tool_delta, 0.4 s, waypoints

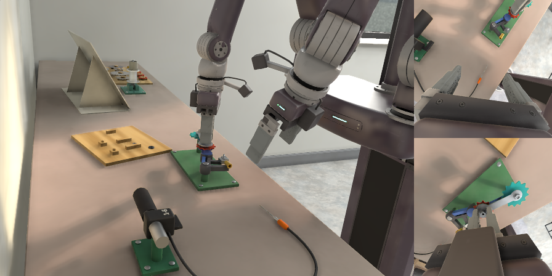R 24 335 924, 0 100 -1, 12 1 99, 18. L 139 248 669, -22 90 37, 69 -13 72, 94. Base. Camera 419, 3 34 94, 100 -7 0

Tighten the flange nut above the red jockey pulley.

R500500500499501399500 L500500500 B500500500
